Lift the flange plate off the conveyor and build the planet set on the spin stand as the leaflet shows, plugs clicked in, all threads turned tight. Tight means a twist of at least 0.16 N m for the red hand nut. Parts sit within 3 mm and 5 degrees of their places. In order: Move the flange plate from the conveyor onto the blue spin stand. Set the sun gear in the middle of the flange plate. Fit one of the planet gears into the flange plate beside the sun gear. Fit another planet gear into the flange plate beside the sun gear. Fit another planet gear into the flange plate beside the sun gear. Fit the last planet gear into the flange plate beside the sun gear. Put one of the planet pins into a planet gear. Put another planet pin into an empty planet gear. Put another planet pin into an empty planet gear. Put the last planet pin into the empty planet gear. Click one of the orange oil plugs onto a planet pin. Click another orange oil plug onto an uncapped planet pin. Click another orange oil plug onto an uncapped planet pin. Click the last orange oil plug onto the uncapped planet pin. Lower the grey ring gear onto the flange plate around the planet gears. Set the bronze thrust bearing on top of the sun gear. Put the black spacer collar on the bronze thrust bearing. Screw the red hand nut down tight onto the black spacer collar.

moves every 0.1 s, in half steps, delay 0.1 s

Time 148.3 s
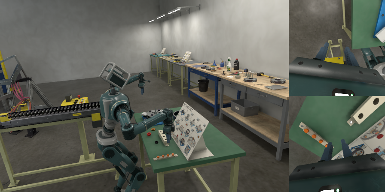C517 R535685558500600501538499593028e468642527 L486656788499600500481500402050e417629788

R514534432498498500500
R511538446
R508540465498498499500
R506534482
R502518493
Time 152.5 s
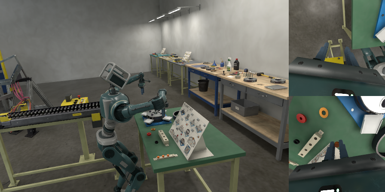C517 R534672652500600499536501593014e521614579 L486656788499600500481500402050e417629788

R494500623e514492618
R497504608e504494604
R499506591
R500512574
R501516560
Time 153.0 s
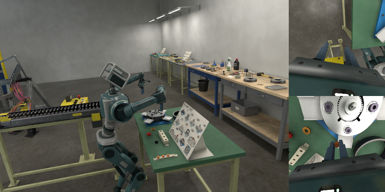C517 R532672683500600499536501593014e524613609 L486656788499600500481500402050e417629788

R500522541
R500528525
R503520512
R501508504
hold
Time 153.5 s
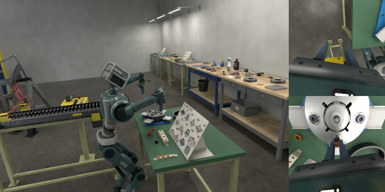C517 R532678693500600500536500593014e524616619 L486656788499600500481500402050e417629788

hold
R501508498
R501518498
R501524498
R500520500
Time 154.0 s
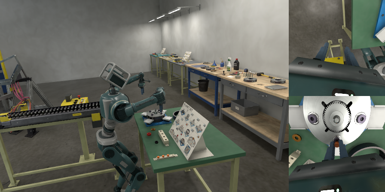C517 R532680693500600500536500593014e524617619 L486656788499600500481500402050e417629788

R500516500
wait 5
R500514500
R500510500
hold
R498508500
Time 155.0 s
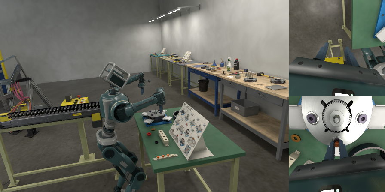C517 R532680693501600500536500593014e524618618 L486656788499600500481500402050e417629788

hold
R500506502
hold
R500508502
R502508501
R502508500
hold
R501506498
hold
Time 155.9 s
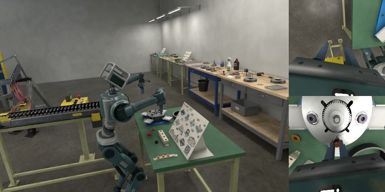C517 R532680693500600500536500593014e524618618 L486656788499600500481500402050e417629788

R501508496
R499508496
R497508497
hold
R495508497
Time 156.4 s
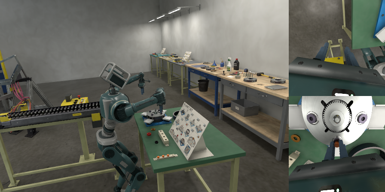C517 R532680693501600501536499593014e525618618 L486656788499600500481500402050e417629788

R494508500
R495508503
hold
R497508505
R500508506
